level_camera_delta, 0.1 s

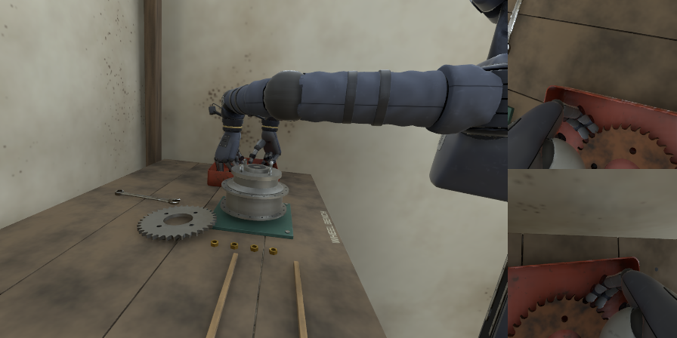R 27 209 916, -42 79 -45, 54 62 58, 57, tips 15 9 124, 24 81 126, 6 81 125, -10 40 66, -21 39 59. L -47 208 831, 41 79 46, 53 -62 58, 58, tips 15 -9 125, 24 -82 126, 6 -82 125, -10 -40 66, -21 -39 60. Base. Camera 246, 2 23 97, 100 -8 0

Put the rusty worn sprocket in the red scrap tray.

R500499495497499502483t500499500i499493500m500490499r500500500l500500501 L503499503502501497483t500500500i499511499m500509499r500500500l500500500 B500500500
